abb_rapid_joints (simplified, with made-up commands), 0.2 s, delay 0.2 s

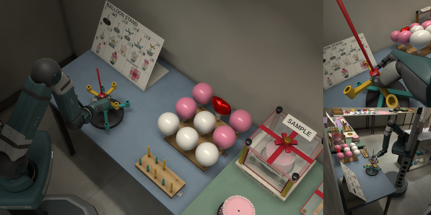R joints -57 43 136 -65 71, 313 453 158, -12 85 -51, 99 14 0, 10, tips 14 32 123, 15 68 125, 6 45 63. Torso joints 637. Base. Camera 574 -633 1597, 1 58 -82, 100 -1 1
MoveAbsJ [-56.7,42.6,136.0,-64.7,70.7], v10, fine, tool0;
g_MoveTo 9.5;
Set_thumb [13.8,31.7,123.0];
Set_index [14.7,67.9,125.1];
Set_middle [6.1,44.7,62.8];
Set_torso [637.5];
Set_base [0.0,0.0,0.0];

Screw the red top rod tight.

MoveAbsJ [-56.4,39.2,135.4,-56.1,66.0], v200, fine, tool0;
g_MoveTo 11.2;
Set_thumb [14.2,29.4,123.1];
Set_index [14.8,70.6,125.4];
Set_middle [6.1,44.2,63.2];
Set_base [-0.1,0.0,0.0];
